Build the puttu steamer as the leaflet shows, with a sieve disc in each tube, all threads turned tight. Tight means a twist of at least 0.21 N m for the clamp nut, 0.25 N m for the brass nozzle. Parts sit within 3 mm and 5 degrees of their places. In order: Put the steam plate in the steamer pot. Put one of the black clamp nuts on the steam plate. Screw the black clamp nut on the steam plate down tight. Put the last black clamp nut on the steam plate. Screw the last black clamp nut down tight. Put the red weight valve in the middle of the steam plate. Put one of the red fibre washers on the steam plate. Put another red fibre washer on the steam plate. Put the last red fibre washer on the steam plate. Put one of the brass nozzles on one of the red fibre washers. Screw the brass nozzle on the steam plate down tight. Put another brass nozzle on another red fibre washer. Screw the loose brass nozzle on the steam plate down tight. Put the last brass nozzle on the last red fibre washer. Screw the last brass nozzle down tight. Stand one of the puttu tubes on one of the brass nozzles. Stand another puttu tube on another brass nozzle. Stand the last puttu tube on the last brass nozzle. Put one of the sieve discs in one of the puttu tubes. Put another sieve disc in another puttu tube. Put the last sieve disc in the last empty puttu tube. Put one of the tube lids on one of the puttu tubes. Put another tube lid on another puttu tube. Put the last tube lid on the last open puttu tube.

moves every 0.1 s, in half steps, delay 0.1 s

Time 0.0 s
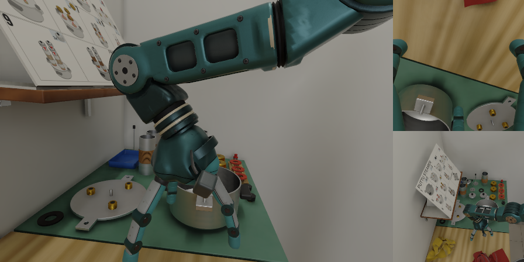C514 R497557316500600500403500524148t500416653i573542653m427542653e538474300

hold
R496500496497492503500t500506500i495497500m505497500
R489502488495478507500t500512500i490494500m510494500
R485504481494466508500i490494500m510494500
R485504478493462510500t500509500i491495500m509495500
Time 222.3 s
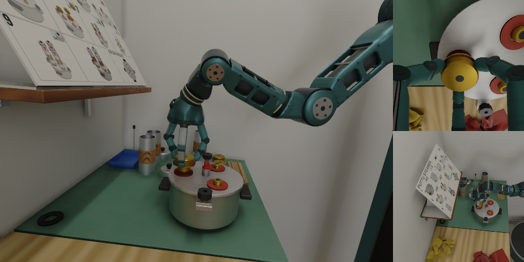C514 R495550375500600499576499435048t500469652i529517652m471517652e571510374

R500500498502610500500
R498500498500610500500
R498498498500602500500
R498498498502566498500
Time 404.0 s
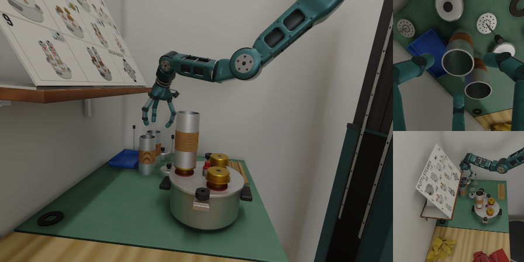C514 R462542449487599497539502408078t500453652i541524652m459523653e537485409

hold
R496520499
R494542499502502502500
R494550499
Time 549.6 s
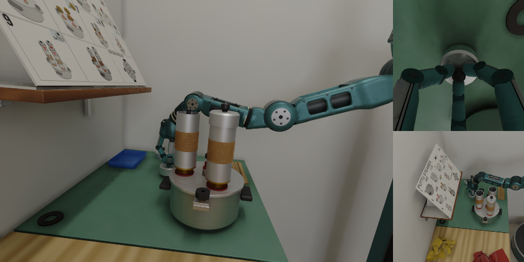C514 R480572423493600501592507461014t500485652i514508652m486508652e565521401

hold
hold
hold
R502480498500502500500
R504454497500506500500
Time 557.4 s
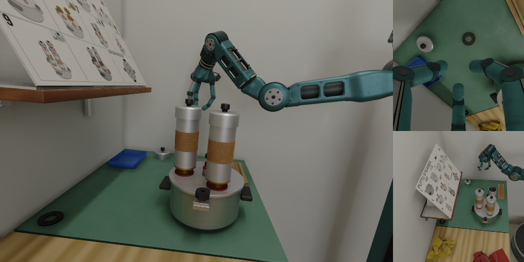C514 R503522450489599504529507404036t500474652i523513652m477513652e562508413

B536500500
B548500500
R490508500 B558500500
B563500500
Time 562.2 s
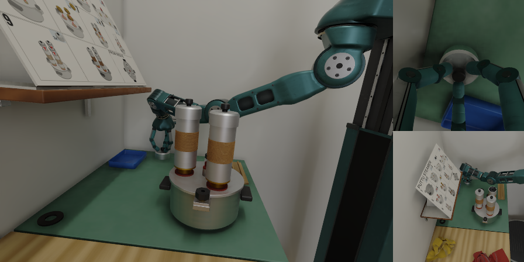C514 R467576469499600506476506403022t500483653i517510652m482510652e522524420

Rt500506500i496498500m504497500
Rt500500499i496498500m504497500
Rt500502500i499499500m501500500
Rt500505497i494497497m506497497
Rt500510496i489494494m510494494
Rt500512494i486492492m514492492
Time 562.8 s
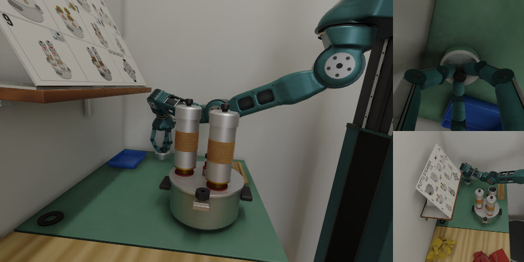C514 R467576469499600506476506403015t500486653i515509653m485508652e522524420

R500494500
R500484500
R500476500
R500474500
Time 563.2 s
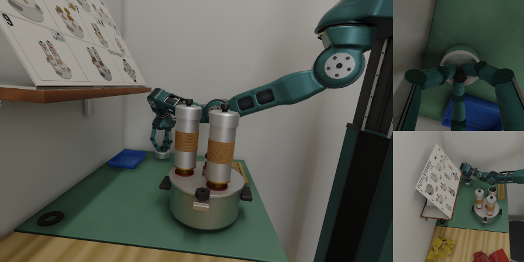C514 R467574469499600507476506403014t500487652i515508652m486508652e522524420

R500480500
hold
hold
hold
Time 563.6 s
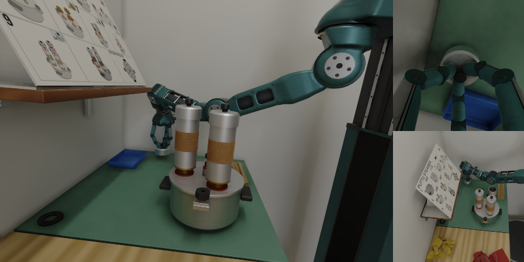C514 R467571469499600507476506403014t500487652i515508652m486508652e522523420

R497486492496498501500
R493470483492494499500
R488448470490486500500
R487432460487480498500
R484420456489480498500
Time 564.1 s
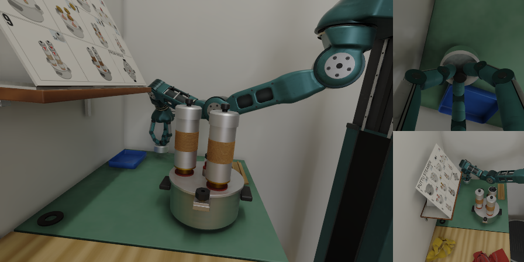C514 R465564465499600501482501402014t500487652i515508652m486508652e520521419

R483416460491482496500
R481418463491482494500
R482422467491484494500
R484440470493488493500
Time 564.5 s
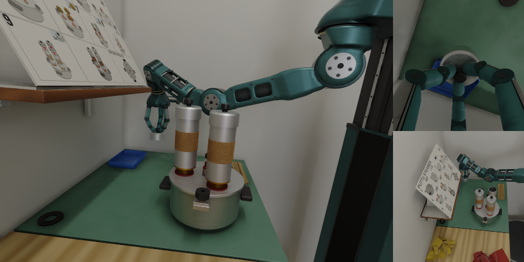C514 R462549458502600495494495400014t500487652i515508652m486508652e517514418

R488460478493492493500
R494482487
hold
R500500500
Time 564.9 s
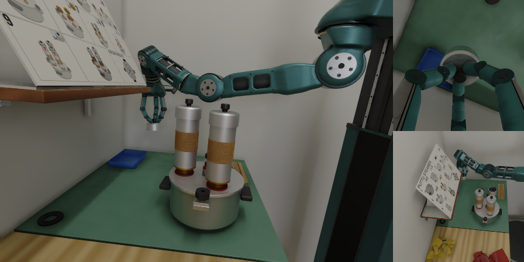C514 R460540453507599491500491400014t500487652i515508652m486508652e513504417

hold
hold
B494500500
B483500500
B470500500
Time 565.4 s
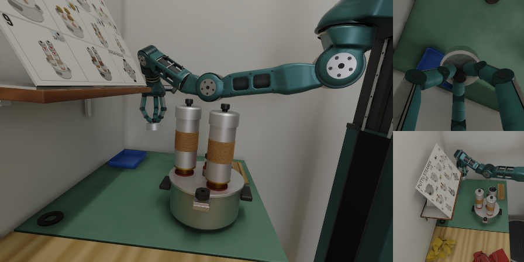C514 R460541453507599491500491400014t500487652i515508652m486508652e516504417

B459500500
B449500500
B441500500
B436500500
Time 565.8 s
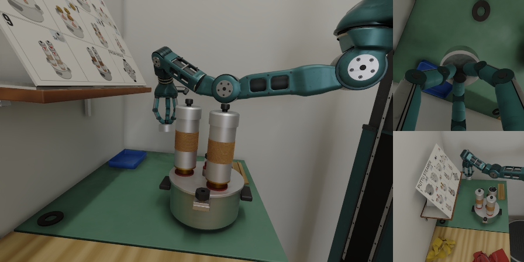C514 R479540452507599491500491400014t500487652i515508652m486508652e535504416

B432500500
B431500501
B432500501
B436500500
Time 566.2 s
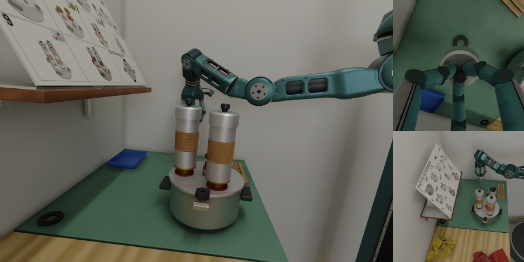C514 R503540450507599491500491400014t500487652i515508652m486508652e556504415

B442500500
B451500500
B461500500
B472500500
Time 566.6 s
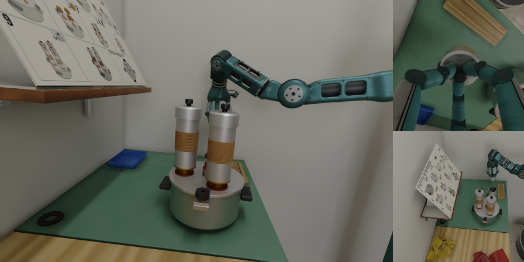C514 R527540449506599491500491400014t500487652i515508652m486508652e581504414

B484500500
hold
hold
Rt500509495i486492492m514493492
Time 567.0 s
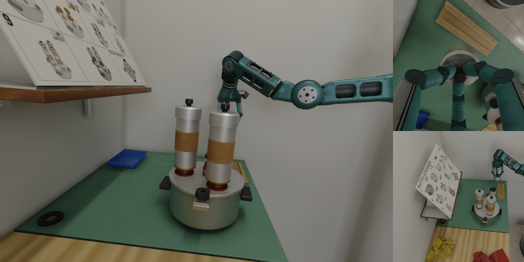C514 R535540449506599491500491400014t500487652i515508652m486508652e588504414

hold
hold
hold
hold
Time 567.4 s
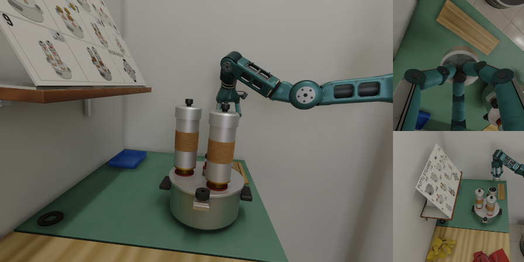C514 R535540449507599491500491400014t500487652i515508652m486508652e588504414

hold
hold
hold
R494486487500494502500
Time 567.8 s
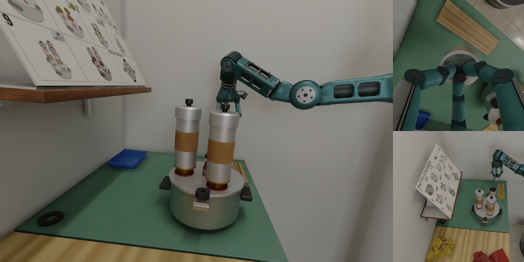C514 R534540449507599491500491400014t500487652i515508652m486508652e588504414

R485470472503488504500
R475452452503480506500
R470442436503476506500
R470436426503474504500
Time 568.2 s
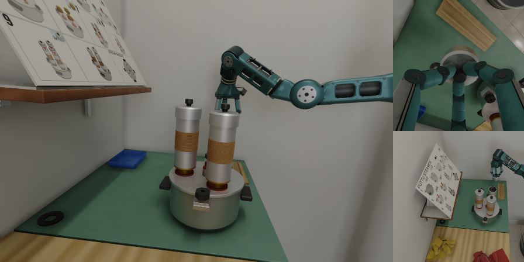C514 R531533442505600493510492401014t500487652i515508652m486508652e586502409

R474434421503474504500
R475434419503476504500
R477436417503476504500
R481438416503474504500
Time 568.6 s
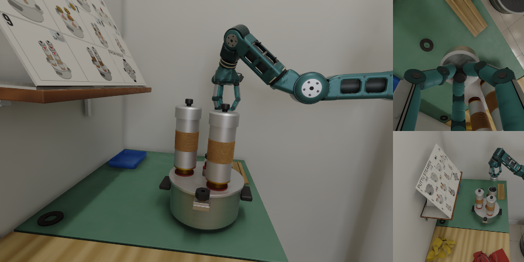C514 R525520426503600496528495404014t500487652i515508652m486508652e582496399

R483440416503474504500
R486444413503476504500
R490444410503476504500
R494448408503474504500
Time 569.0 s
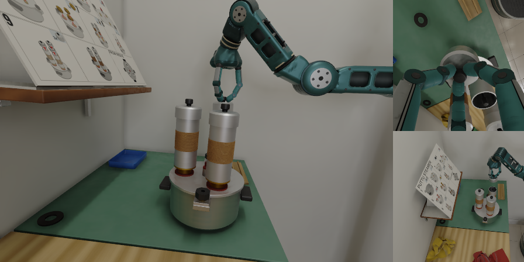C514 R522508408501600498545498411014t500487652i515508652m486508652e580491388

R494454408503474504500
R496472409503476506500
R497488415505478505500
R498514443503484504500
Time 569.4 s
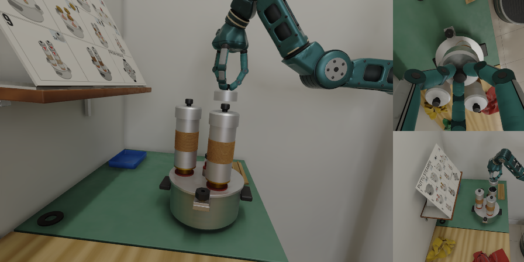C514 R521500390498600501560502420014t500487652i515508652m486508652e580489376

R498528476502492502500
R498526498
hold
hold
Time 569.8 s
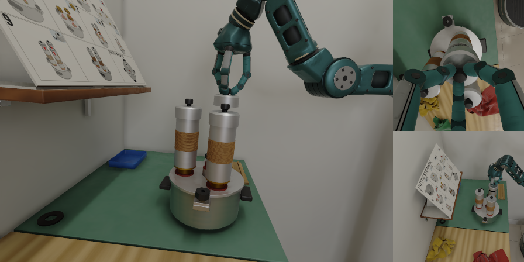C514 R520504385497600503564504423014t500487652i515508652m486508652e581493374

hold
R500510500
R500522500
R500528502
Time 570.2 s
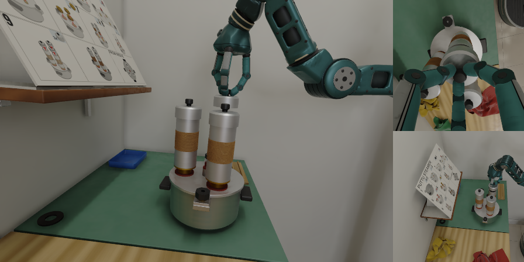C514 R520506385497600503564504423014t500487652i515508652m486508652e581495374

R500526500
R500524500
R500522500
R500514500
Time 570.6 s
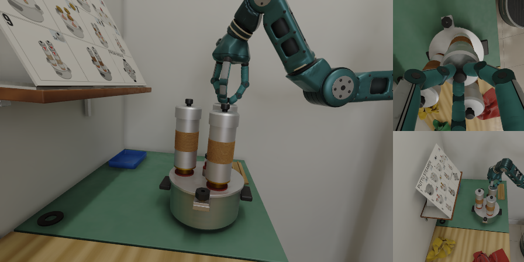C514 R520511385496600503564504423014t500487652i515508652m486508652e582500374

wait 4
Rt500504498i493496496m507497497
Rt500501500i499500500m501500500
Rt500499500i501500500m499500500
Rt500498500i501501500m499501500
Rt500498500i502501500m498501500
R500502500t500497500i502501500m498501500
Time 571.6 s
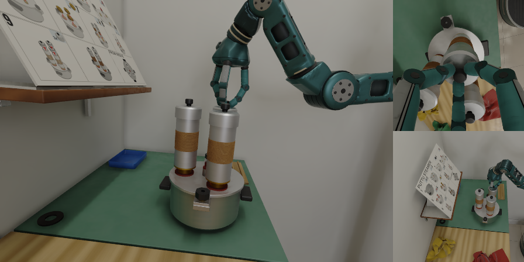C514 R520512385496600503564504423018t500485652i516509652m484509652e582500374

Rt500493500i506503500m494503500
Ri507504500m494504500
Rt500495500i507504500m493504500
Ri506503501
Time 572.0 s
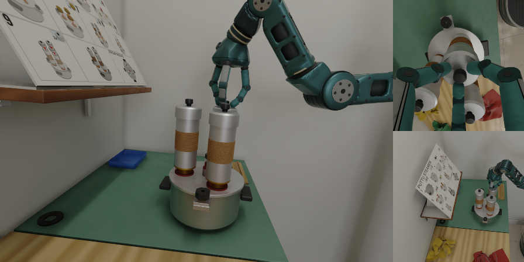C514 R520512385497600503564504423031t500478652i521512652m479512652e582500374

R500492500m496502500
R500478500m498501501
R500466500i499500501m501499501
R500462500i496498500m504498500
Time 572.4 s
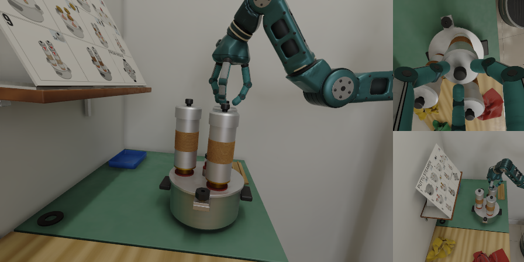C514 R520509385497600503564504423036t500477652i525514653m476514653e581497374

R500472500
R500486500
R500496500
hold
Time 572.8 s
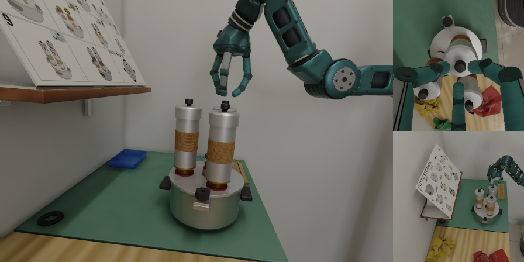C514 R520505385497600503564504423031t500477652i521512652m479512652e581494374

hold
R503492481498494500500t500494500i505503500m495503500
R505484459498488498500t500488500i510506500m490506500
R508484430498484498500t500483500i514508500m486508500
R510490409500480498500t500482500i516509500m484509500
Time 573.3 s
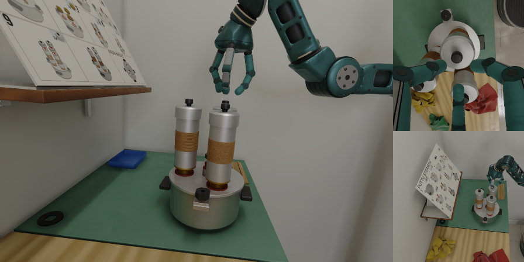C514 R521502377497600501569503428050t500466652i529517653m471517652e581492370

R513496394500478498500t500482500i516509500m484509500
R517498391498480498500t500486500i513507500m487508500
R519502393498480500500
R522502395498480500500
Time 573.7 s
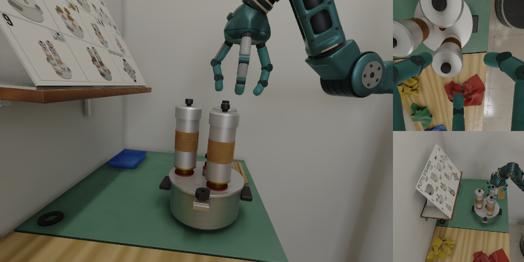C514 R524502355498600500579502439087t500448653i544526653m455526652e584492358

R524504394500480500500
R528504393500480500500
R530504395500480500500
R532504397500482500500
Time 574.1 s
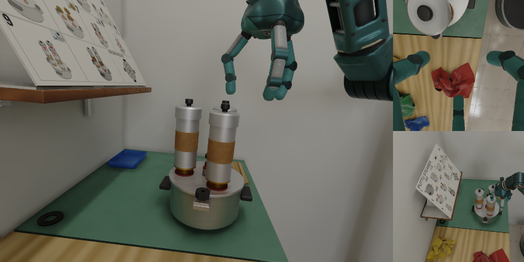C514 R530503333498600500587502451090t500447652i546526653m454527652e589492345

R535504400500482502500
R538506406500480502500
R534508427500482502500
R526508451500486502500
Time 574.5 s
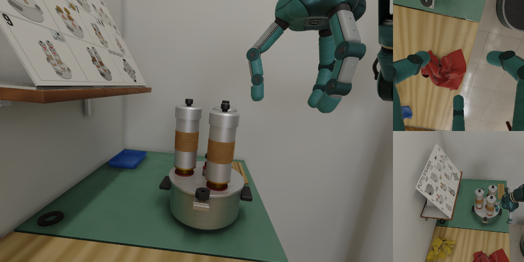C514 R537504315496600501593504463090t500447652i546526653m454527652e595492335

R514506475
hold
R500500502498500500500
hold
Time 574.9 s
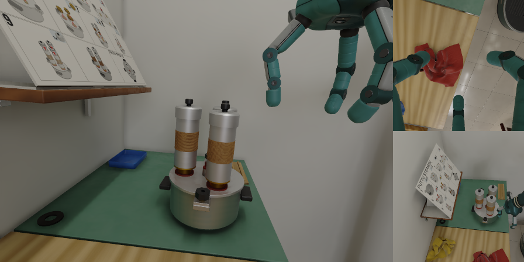C514 R539505311496600500594504466090t500447652i546526653m454527652e596494333

hold
hold
hold
hold
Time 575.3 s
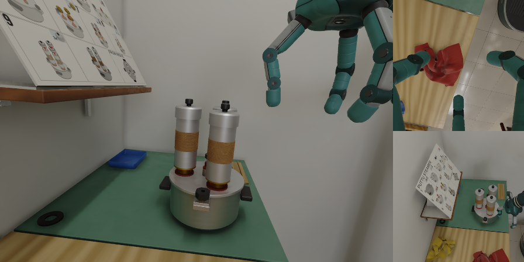C514 R539505312496600500594504466090t500447652i546526653m454527652e596494333

hold
hold
hold
hold
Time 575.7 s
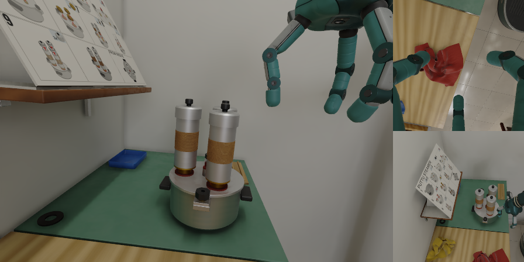C514 R539505312496600500594504466090t500447652i546526653m454527652e596494333

done
